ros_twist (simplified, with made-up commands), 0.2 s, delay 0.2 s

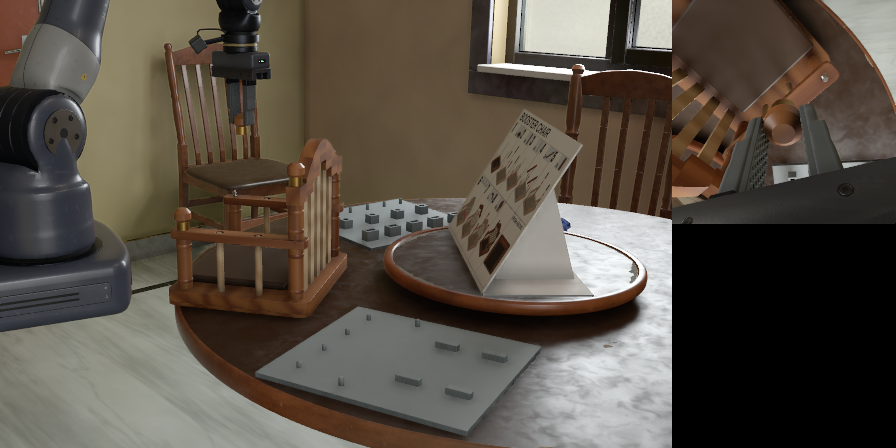R 461 268 296, 0 -1 -100, -38 92 -1, 27. Base. Camera -83 -1221 535, 43 86 -27, 90 -44 1

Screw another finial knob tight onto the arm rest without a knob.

twist: {linear: {x: 0.005, y: 0.085, z: -0.191}, angular: {x: 0.01, y: 0.03, z: 0.27}}
gripper: {position: 0.000}
cmd_vel: {linear: {x: 0.000, y: 0.000}, angular: {z: 0.00}}
